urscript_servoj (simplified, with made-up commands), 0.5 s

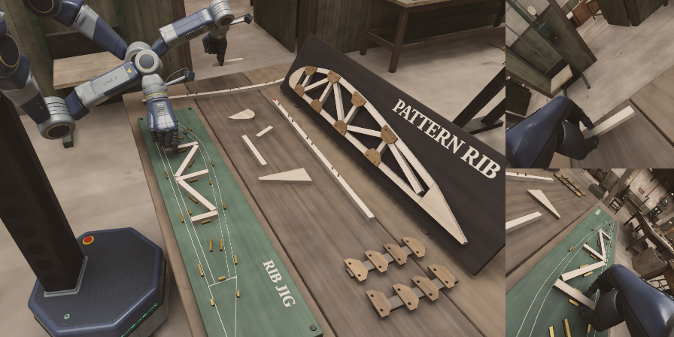R joints -81 34 61 93 -70 -105 80, 402 -97 35, 0 0 -100, 22 -98 0, 10, tips 15 28 124, 15 63 126, 7 44 64, -10 42 57, -22 41 51. L joints 1 52 9 58 -46 -108 83, 567 367 89, 0 0 -100, 24 -97 0, 2, tips 15 -34 124, 16 -57 125, 6 -45 63, -10 -43 56, -22 -42 51. Torso joints 624. Base. Camera 532 -1007 659, 8 78 -62, 99 -12 -2
right: servoj([-1.4168, 0.6007, 1.0663, 1.6256, -1.2227, -1.8412, 1.3877])
right: rq_move(228)
right: set_thumb([0.015, 0.028, 0.124])
right: set_index([0.015, 0.063, 0.126])
right: set_middle([0.007, 0.044, 0.064])
right: set_ring([-0.010, 0.042, 0.057])
right: set_little([-0.022, 0.041, 0.051])
left: servoj([0.0096, 0.9013, 0.1523, 1.0051, -0.8100, -1.8904, 1.4461])
left: rq_move(249)
left: set_thumb([0.015, -0.034, 0.124])
left: set_index([0.016, -0.057, 0.125])
left: set_middle([0.006, -0.045, 0.063])
left: set_ring([-0.010, -0.043, 0.056])
left: set_little([-0.022, -0.042, 0.051])
set_torso([0.624])
set_base([0.000, 0.000, 0.0000])

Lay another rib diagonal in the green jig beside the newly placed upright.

right: servoj([-1.4221, 0.6473, 1.0874, 1.6429, -1.2756, -1.8343, 1.3450])
right: rq_move(226)
right: set_thumb([0.015, 0.029, 0.124])
right: set_index([0.015, 0.066, 0.126])
right: set_middle([0.007, 0.043, 0.072])
right: set_ring([-0.010, 0.040, 0.065])
right: set_little([-0.022, 0.039, 0.056])
left: servoj([0.0099, 0.9003, 0.1526, 1.0051, -0.8095, -1.8891, 1.4466])
left: rq_move(255)
left: set_thumb([0.017, -0.050, 0.118])
left: set_index([0.019, -0.040, 0.119])
left: set_ring([-0.010, -0.043, 0.055])
left: set_little([-0.021, -0.042, 0.051])
set_base([0.000, 0.000, -0.0004])
